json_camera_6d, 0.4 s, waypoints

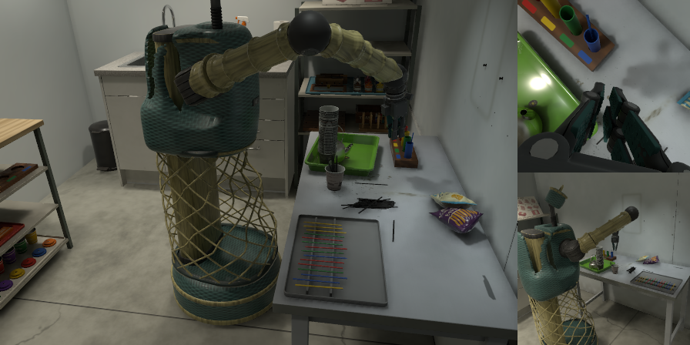R 521 -149 1606, 21 81 55, 26 49 -83, 11. Base. Camera 778, -4 -89 -45
{"arm": {"position": [0.521, -0.149, 1.606], "rotation": [0.943, -0.314, 0.108, 0.260, 0.495, -0.829], "gripper": 0.011}, "base": [0.000, 0.000, 0.000]}

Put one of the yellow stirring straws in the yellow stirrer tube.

{"arm": {"position": [0.462, -0.098, 1.531], "rotation": [0.986, -0.077, 0.149, 0.167, 0.531, -0.830], "gripper": 0.011}, "base": [0.000, 0.000, 0.001]}
